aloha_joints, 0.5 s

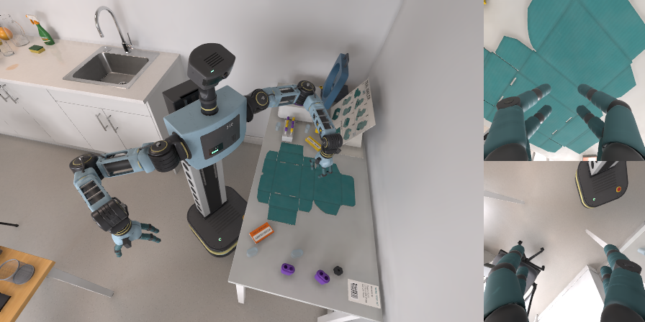R joints 99 128 -81 133 -83 106 115, 219 -469 272, 0 0 -100, 34 94 0, 112, tips 19 -66 131, 19 66 131, -19 66 131, -19 -66 131. L joints 47 78 -58 111 -101 83 16, 412 371 118, -1 0 -100, 97 -25 0, 37, tips 19 27 130, 19 -27 131, -19 -27 131, -19 27 131. Torso joints 716. Base. Camera 674 -379 1094, -46 40 -79, 67 75 -1
[0.823, 1.365, -1.014, 1.931, -1.764, 1.457, 0.278, 0.34, 0.019, 0.027, 0.130, 0.019, -0.027, 0.131, -0.019, -0.027, 0.131, -0.019, 0.027, 0.131, 1.732, 2.238, -1.407, 2.318, -1.446, 1.847, 2.011, 1.00, 0.019, -0.066, 0.131, 0.019, 0.066, 0.131, -0.019, 0.066, 0.131, -0.019, -0.066, 0.131, 0.716, 0.000, 0.000, 0.000]

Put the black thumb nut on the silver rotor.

[0.822, 1.372, -1.013, 1.939, -1.763, 1.453, 0.281, 0.34, 0.019, 0.027, 0.130, 0.019, -0.027, 0.131, -0.019, -0.028, 0.131, -0.019, 0.027, 0.131, 1.733, 2.245, -1.405, 2.322, -1.444, 1.849, 2.008, 1.00, 0.019, -0.066, 0.131, 0.019, 0.066, 0.131, -0.019, 0.066, 0.131, -0.019, -0.066, 0.131, 0.716, 0.083, -0.119, -0.244]
